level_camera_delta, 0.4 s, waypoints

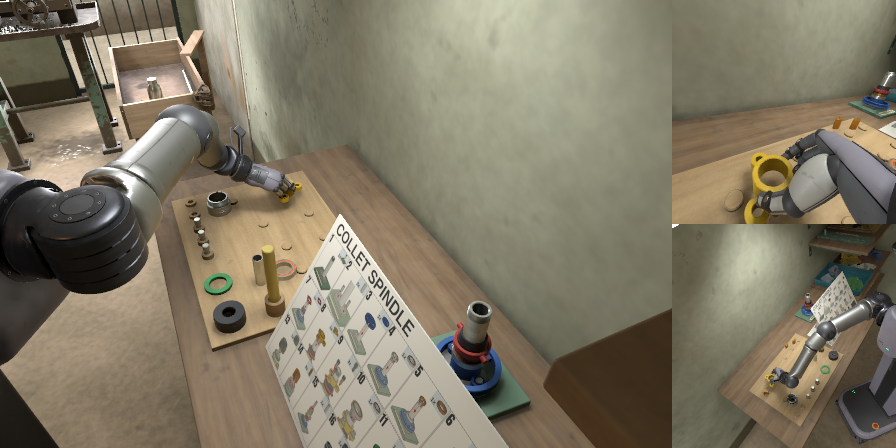R -137 668 990, 32 76 56, 87 0 -49, 28, tips 12 10 104, 12 65 105, 5 37 57, -8 34 52. Base. Camera 730, -1 62 78, 100 1 0

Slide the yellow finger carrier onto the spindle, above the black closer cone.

R546408472500516500485t503523496i503479495m500500497r500500497 B500500500
